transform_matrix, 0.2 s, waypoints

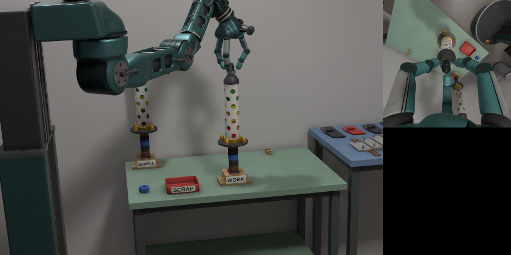R 481 451 409, 0 0 -100, -99 -11 0, 37, tips 0 -27 153, 23 13 152, -23 13 152. Base. Camera 130 -1428 721, 11 96 -26, 99 -12 -4
matrix: 0.111 -0.994 -0.001 0.481 -0.994 -0.111 -0.003 0.451 0.002 0.002 -1.000 0.409; gripper: 0.037; thumb: 0.000 -0.027 0.153; index: 0.023 0.013 0.152; middle: -0.023 0.013 0.152
base: 0.000 0.000 0.000

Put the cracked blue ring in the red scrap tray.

matrix: 0.111 -0.994 -0.002 0.479 -0.994 -0.111 -0.003 0.452 0.002 0.002 -1.000 0.431; gripper: 0.047; thumb: 0.000 -0.032 0.153; index: 0.027 0.016 0.152; middle: -0.028 0.016 0.153
base: 0.000 0.000 0.001
